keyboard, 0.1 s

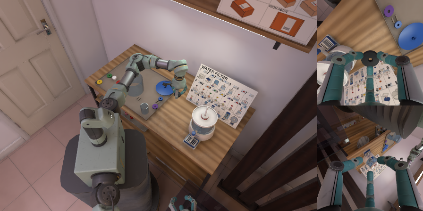R 83 969 183, -8 64 76, -6 -76 64, 40, tips 0 -28 147, 24 14 147, -24 14 147. L 108 1043 852, 0 100 0, -71 0 71, 37, tips 0 27 146, 23 -14 146, -23 -14 146. Base. Camera 1268, -1 81 59, 100 2 0

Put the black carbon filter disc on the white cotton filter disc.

L> d17 r9 s14 x15
